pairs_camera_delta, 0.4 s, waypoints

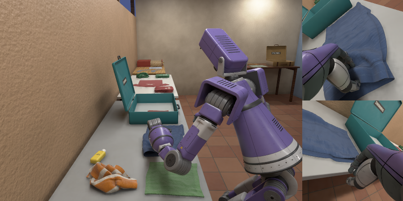R 328 182 1529, -11 91 39, -74 -34 58, 12, tips 15 34 124, 21 60 125, 4 61 125, -12 61 122. L 43 302 1334, 2 98 22, -3 22 -98, 38, tips 16 -25 123, 21 -77 125, 4 -78 125, -13 -79 122. Base. Camera 683, -2 -96 -28

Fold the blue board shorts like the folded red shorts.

R: position x=+0 y=+0 z=+0 grip=+1 thumb thumb_x=+0 thumb_y=+0 thumb_z=+0 index index_x=+0 index_y=+0 index_z=+0 middle middle_x=+0 middle_y=+0 middle_z=+0 ring ring_x=+0 ring_y=+0 ring_z=+0 | L: position x=+1 y=+5 z=+1 rotation rx=+6.2 ry=-0.1 rz=-0.1 grip=+19 thumb thumb_x=+0 thumb_y=+13 thumb_z=+2 index index_x=+0 index_y=-7 index_z=+0 middle middle_x=+0 middle_y=-6 middle_z=+1 ring ring_x=+0 ring_y=-3 ring_z=+0 | base forward=+0 left=+0 turn_left=+0.0
